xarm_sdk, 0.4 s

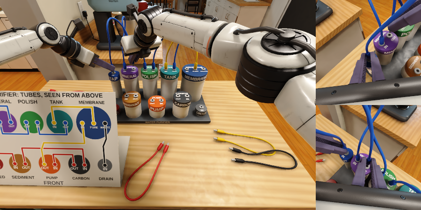R 745 106 222, 61 35 -71, 50 -86 0, 13. L 744 212 186, 57 -44 -69, -64 -77 -4, 12. Base. Head 0 43. Camera 152 0 508, 73 0 -68, 0 -100 0
right.set_servo_cartesian([745.0, 106.4, 222.4, 179.6, -44.9, 30.4])
right.set_gripper_position(84)
left.set_servo_cartesian([744.2, 212.3, 186.1, -176.9, -46.1, -42.2])
left.set_gripper_position(83)
base.move(0.0, 0.0, 0.0)
head.move(0.0, 43.0)

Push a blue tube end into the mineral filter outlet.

right.set_servo_cartesian([745.1, 105.6, 203.3, 179.7, -44.9, 30.4])
right.set_gripper_position(0)
left.set_servo_cartesian([744.2, 212.1, 158.0, -176.9, -46.0, -42.2])
left.set_gripper_position(0)
